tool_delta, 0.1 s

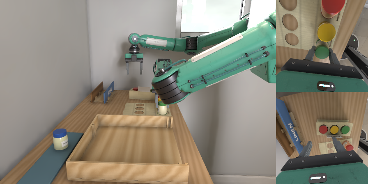R -21 216 1226, 1 100 0, 100 -1 -4, 73. L 130 342 955, 1 100 -1, 100 -1 -5, 47. Base. Camera 390, 0 27 96, 100 -1 0

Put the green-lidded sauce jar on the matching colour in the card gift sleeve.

L500500501500500500528 B500500500
